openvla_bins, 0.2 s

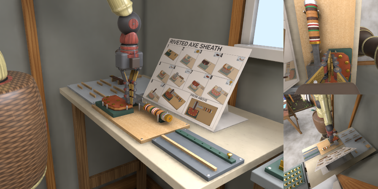R -48 17 960, -2 95 31, -83 16 -54, 0. Base. Camera 371, 0 -95 -32

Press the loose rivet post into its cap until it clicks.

128 128 128 128 128 128 1 128 128 128
